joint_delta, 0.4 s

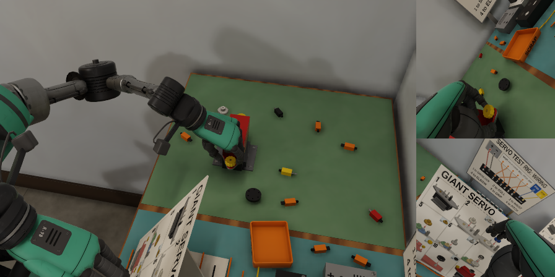R joints 121 38 -54 113 -102 115 -114, 487 -104 1052, 0 0 -100, 100 0 0, 96, tips 15 -12 123, 21 106 124, 4 106 125, -13 107 122, -28 104 102. L joints 71 61 -34 113 47 -86 24, 611 314 867, 11 24 -96, -99 11 -9, 16, tips 16 -27 124, 15 -72 126, 6 -43 74, -10 -40 66, -21 -39 60. Torso joints 96. Base. Camera 727 -357 1645, -16 67 -72, 98 22 -1

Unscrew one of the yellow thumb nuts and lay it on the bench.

R500499499498499499499500 L522470490443488507468496t500500500i500508499m500500499l500500499 B500500501
